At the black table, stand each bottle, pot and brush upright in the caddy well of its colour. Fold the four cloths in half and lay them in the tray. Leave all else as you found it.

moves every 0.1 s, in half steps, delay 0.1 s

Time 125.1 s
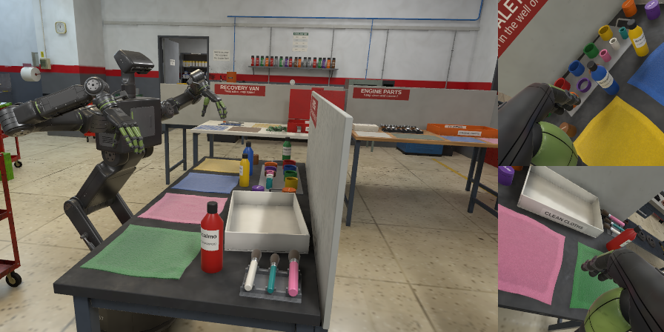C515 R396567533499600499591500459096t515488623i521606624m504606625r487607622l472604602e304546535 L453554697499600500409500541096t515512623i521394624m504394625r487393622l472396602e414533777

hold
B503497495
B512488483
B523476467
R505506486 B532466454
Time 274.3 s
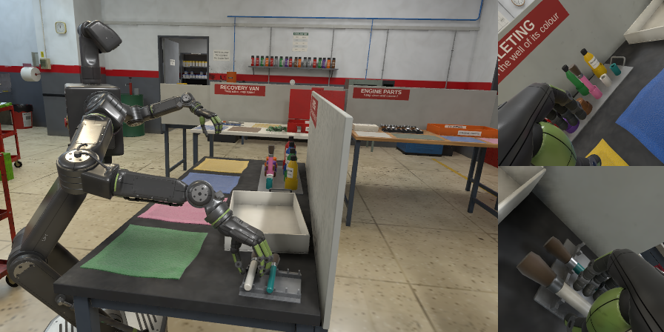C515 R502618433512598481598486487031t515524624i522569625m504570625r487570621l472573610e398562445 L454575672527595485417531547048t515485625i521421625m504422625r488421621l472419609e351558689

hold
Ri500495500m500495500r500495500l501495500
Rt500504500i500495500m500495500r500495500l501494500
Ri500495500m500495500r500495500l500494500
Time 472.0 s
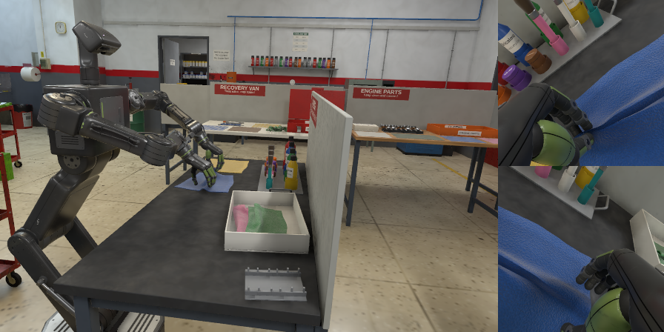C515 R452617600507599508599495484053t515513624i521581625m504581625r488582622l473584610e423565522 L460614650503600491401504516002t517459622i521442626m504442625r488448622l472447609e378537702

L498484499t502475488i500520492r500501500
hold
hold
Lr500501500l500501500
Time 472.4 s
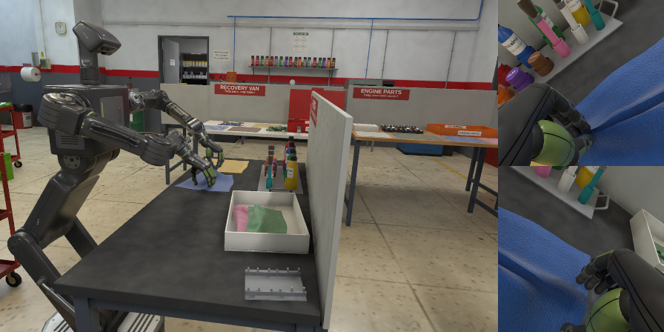C515 R452617600507599508599495484053t515513624i521581625m504581625r488582622l473584610e423565522 L460612650503600491401504516001t516459623i519442626m504443625r488450622l472448609e378536702

hold
Rt500494500i500506500m500505500r500505500l500505500
R500500498t500487500i500513500m500513500r500513500l500511497
R500504500
R502506501500500502500l500506498
R502506501
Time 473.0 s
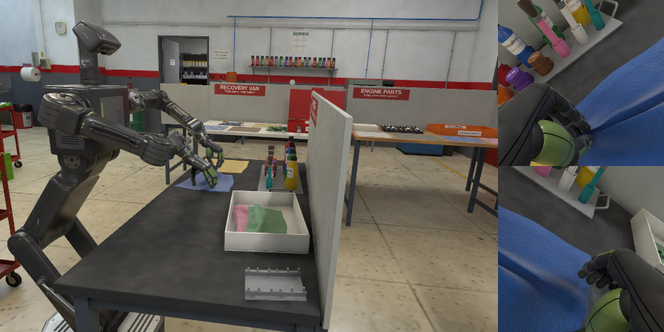C515 R453618600506599508599495484076t515501624i521593625m504593626r488593622l473591608e423565522 L460612650503600491401504516001t516459623i519442626m504443625r488450622l472448609e378536702

R500506500500500502500i500501500
R500506500t500499500
R500502500
R500502500
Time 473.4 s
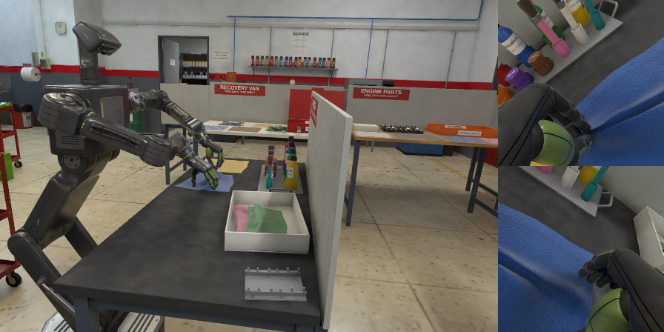C515 R453619600505600508599496484080t515499624i521594625m504594625r488595622l472595607e422565523 L460612650503600491401504516001t516459623i519442626m504443625r488450622l472448609e378536702

R498502500
R498502499
R498504499
R500506498
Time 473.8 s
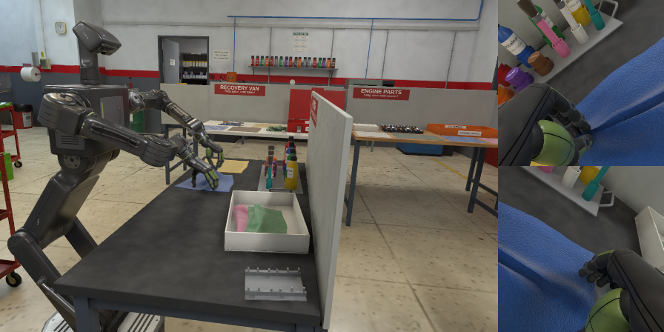C515 R453620601505600508599496484080t515499624i521594625m504594625r488595622l472595607e422566523 L460612650503600491401504516001t516459623i519442626m504443625r488450622l472448609e378536702

R500506498
R497508497
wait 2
Rt501505501i500498500m500499500r500494500l500496502
Rt501511501i500495501m500497500
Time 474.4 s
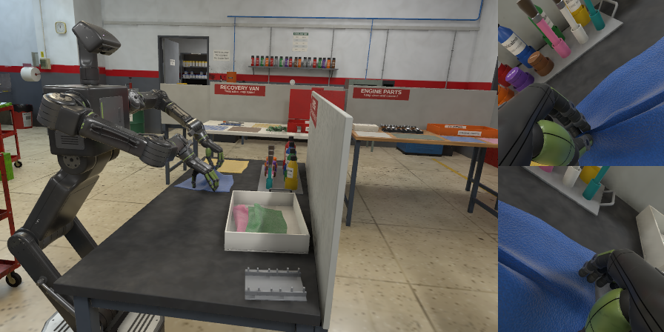C515 R453621601505600508599497484081t514499624i521594625m504594625r488595622l472595607e422566523 L460612650503600491401504516001t516459623i519442626m504443625r488450622l472448609e378536702

Rt501520501i500491501m500495500
Rt502529499i499487501m500492500
Rt502533496i499485499m500491499r500498500l500498501
Rt501528494i500486498m500490499r500495500l500495501
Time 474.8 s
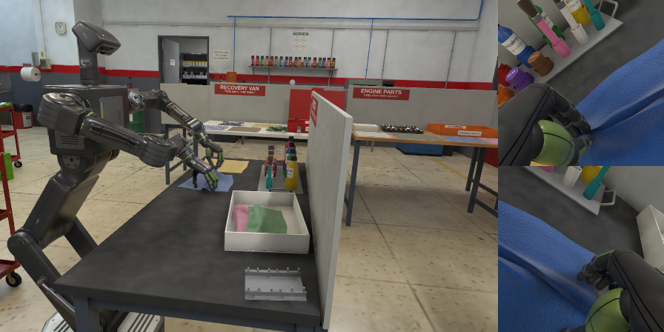C515 R453621601504600509599497484062t516511625i521585626m504590625r488589622l472591609e422566523 L460612650503600491401504516001t516459623i519442626m504443625r488450622l472448609e378536702

Rt500517495i500486497m500486499r500486500l500486500
R498506499500500498500t500504499l500488500
Rt499494502i500498500m500494501r500492500l500493499
Rt499483504i500507501m500501501r500501500l500502499
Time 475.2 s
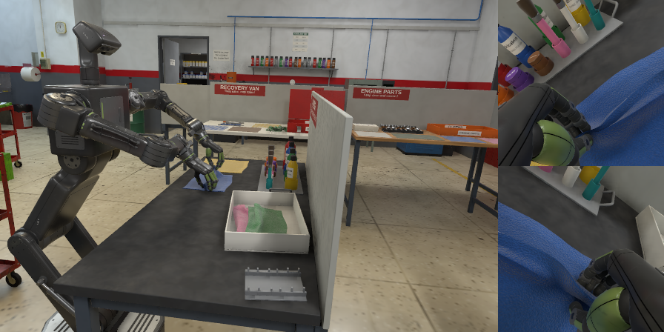C515 R454621601506600508599496484019t517538620i521569624m504576624r488577622l473577610e422566523 L460612650503600491401504516001t516459623i519442626m504443625r488450622l472448609e378536702

R495504497t499477504i500512502m500506502r500505500l500506500
Rt499481503i500509501m500504502r500503500l500504500
Rt499483502m500504501
Rt498485501
